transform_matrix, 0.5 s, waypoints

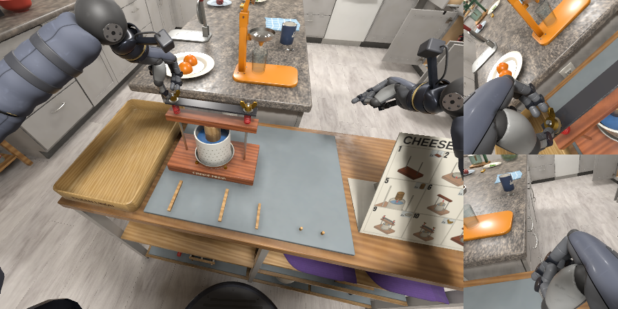R 597 -321 269, 36 59 -72, 85 -52 0, 0, tips 21 44 80, 17 47 124, 6 43 75, -10 40 66, -22 39 60. L 596 186 289, 0 0 -100, -95 31 0, 23, tips 17 -29 123, 23 -67 124, 6 -68 124, -10 -41 63, -21 -40 57. Base. Head 2 51. Camera 126 3 598, 63 2 -77, 4 -100 0
right matrix: 0.373 0.854 0.362 0.597 0.613 -0.520 0.594 -0.321 0.696 0.000 -0.718 0.269; gripper: 0.000; thumb: 0.021 0.044 0.080; index: 0.017 0.047 0.124; middle: 0.006 0.043 0.075; ring: -0.010 0.040 0.066; little: -0.022 0.039 0.060
left matrix: -0.309 -0.951 0.005 0.596 -0.951 0.309 0.001 0.186 -0.003 -0.004 -1.000 0.289; gripper: 0.023; thumb: 0.017 -0.029 0.123; index: 0.023 -0.067 0.124; middle: 0.006 -0.068 0.124; ring: -0.010 -0.041 0.063; little: -0.021 -0.040 0.057
base: 0.000 0.000 0.000
head: 0.038 0.884

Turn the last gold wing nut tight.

right matrix: 0.374 0.854 0.362 0.598 0.613 -0.520 0.594 -0.321 0.696 0.000 -0.718 0.269; index: 0.017 0.048 0.125
left matrix: -0.422 -0.906 0.004 0.595 -0.906 0.422 0.001 0.188 -0.002 -0.004 -1.000 0.290; gripper: 0.000; thumb: 0.016 -0.043 0.120; index: 0.023 -0.059 0.123; middle: 0.006 -0.060 0.123; ring: -0.010 -0.041 0.058; little: -0.021 -0.041 0.054
base: 0.000 0.000 -0.001
head: 0.039 0.883
